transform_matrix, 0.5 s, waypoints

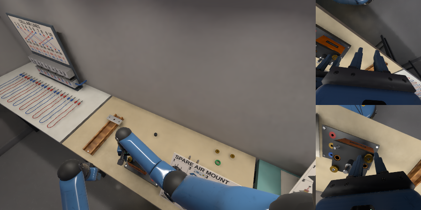R 460 112 938, -9 1 -100, 8 100 0, 34. L 360 274 1001, 18 -3 -98, 11 99 -1, 34. Base. Camera 108 -9 1765, 67 -7 -74, -11 -99 0
right matrix: -0.992 0.085 -0.088 0.460 0.085 0.996 0.007 0.112 0.089 0.000 -0.996 0.938; gripper: 0.034
left matrix: -0.977 0.113 0.179 0.360 0.110 0.994 -0.028 0.274 -0.181 -0.008 -0.983 1.001; gripper: 0.034
base: 0.000 0.000 0.000

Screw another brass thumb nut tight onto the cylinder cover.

right matrix: -0.975 -0.221 -0.006 0.460 -0.221 0.975 0.001 0.113 0.006 0.003 -1.000 0.937
